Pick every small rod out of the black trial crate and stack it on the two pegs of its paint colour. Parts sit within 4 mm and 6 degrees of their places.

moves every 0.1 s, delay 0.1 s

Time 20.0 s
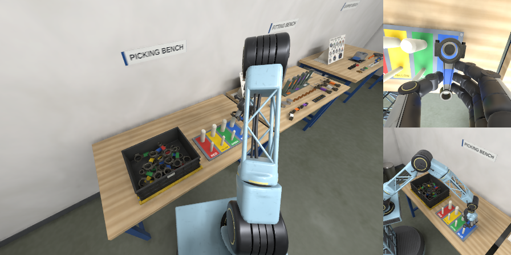C547 R592682445502600504583497556016t500481675i530523677m500520678r470518677e554541360

R500499500501500500500
hold
hold
hold
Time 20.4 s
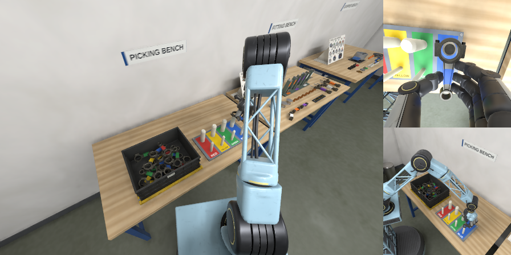C547 R592682445502600504583496556016t500481675i530523677m500520678r470518677e554541359

R499505501502500500500
R500510501504500500500
R500515500
R500516500502500500500
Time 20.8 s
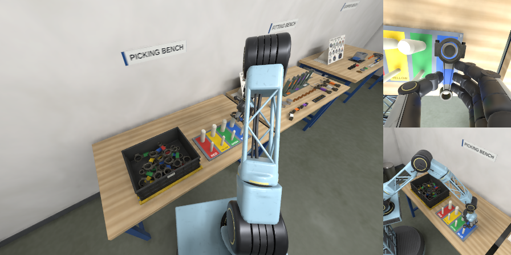C547 R592685445502600507583494556016t500481675i530523677m500520678r470518677e554541359

R500521499
R500525499
R500531500
R500535500
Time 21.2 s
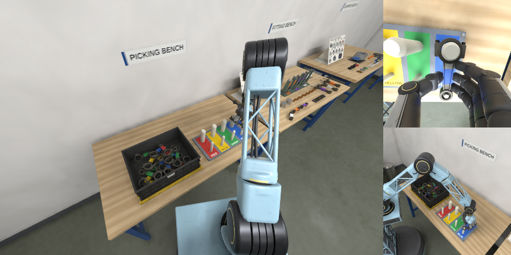C547 R592694445502600508583494556016t500481675i530523677m500520678r470518677e555545363

R500536500
R500534500
R500528500
R500521500t500516494i500493498m500486495r500490497
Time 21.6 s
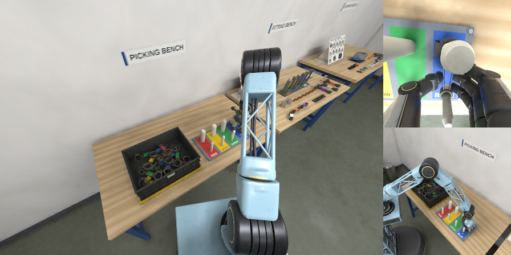C547 R592709445502600508583494556016t500481675i530523677m500520678r470518677e558553369

R500511499t500506498i500497499m500495498r500497499
Rt500499500i500501500m500501500r500501500
hold
Rt500499500
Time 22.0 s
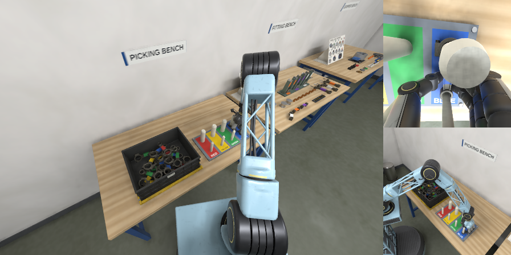C547 R592713446502600508583494556019t500480675i530525678m500522678r470520678e559556372

Rt500498501i500501500m500500499r500500499
Rt500496501i500503500m500502500r500503500
Rt500491501i500506500m500505500r500507500
Rt500488501i500505500m500505500r500507500
Rt500487502i500502500m500503500r500505500
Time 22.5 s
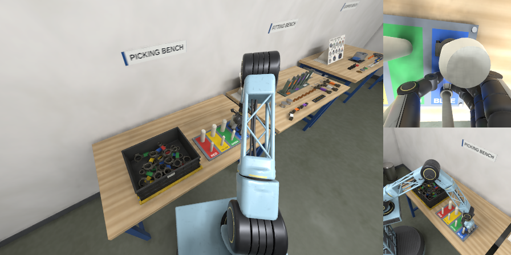C547 R592713446502600508583494556022t500479674i530528678m500524678r470523678e559556372

Rt500487502
Rt500489503i500498501
Rt500490503
Rt500491503i500497500
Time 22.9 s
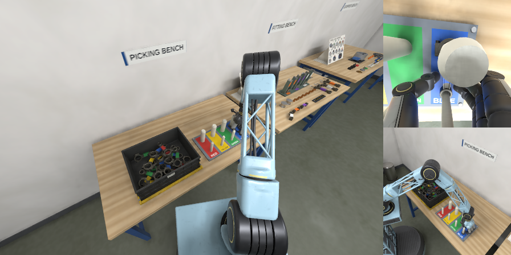C547 R593713446502600508583494556033t500471675i530530678m500527678r470527678e559556371

hold
R498502499
R498491499
R499478499
R500459500t500500501e488477484
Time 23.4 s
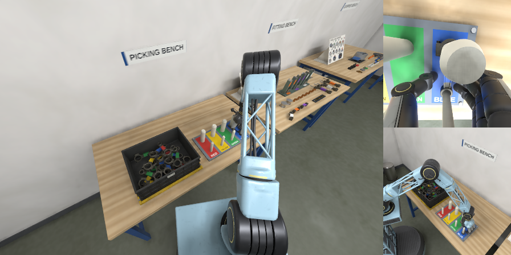C547 R592710445502600508583494556039t500465677i530528678m500527678r470527678e559555371

R500447499t500505499e487471479
R500440500t500506499
R500439499t500505499
R494441497499500500500
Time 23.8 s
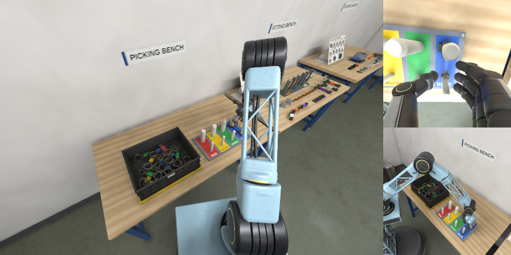C547 R592689445502600509583493555036t500468676i530528678m500527678r470527678e555544363

R482447493t500499499i500502500m500502500r500502500
R463465485498499499500t500495500i500506500m500506500r500506501
R447485479497499498500t500492500i500509500m500509500r500509501
R436498475497498498500t500489500i500510500m500511500r500511500
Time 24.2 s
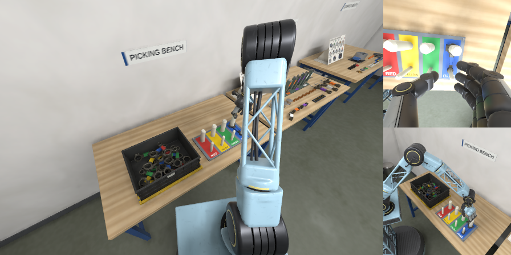C547 R582671441502600508582494556041t500467676i530531678m500531678r470531678e548532351

R435500475497498498500t500489500i500510500m500510500r500511500
R437500474498498498500m500507500r500507500
R436501475498498498500
R435501475497498498500
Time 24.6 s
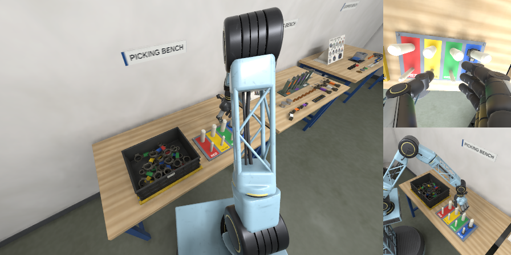C547 R556671430506600505581492558062t500456676i530542678m500542678r470542678e534526342

R435500475497498498500
R436500475498498499500
R437500474498498499500
R437500474497498499500
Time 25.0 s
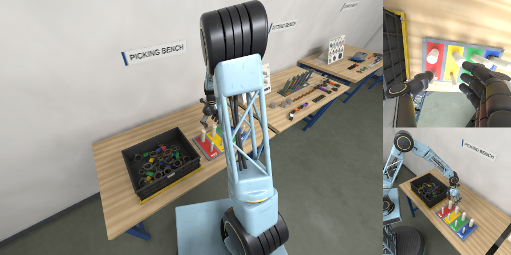C547 R530671420508600503579492561064t500455676i530542678m500542678r470542678e521523334

R436500475497498498500
R436500475498498498500
R437500474498498498500
R437500474498498499500
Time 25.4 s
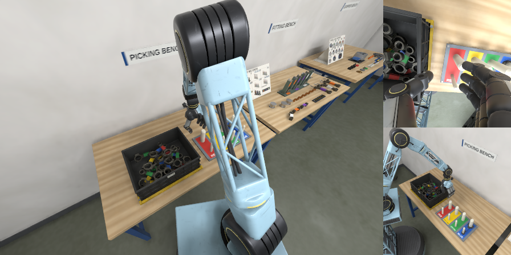C547 R504671409511599500577491563064t500455676i530542678m500543678r470542678e510522326

R437501475498498499500
R437501475498498498500
R438501475498498498500
R441505476
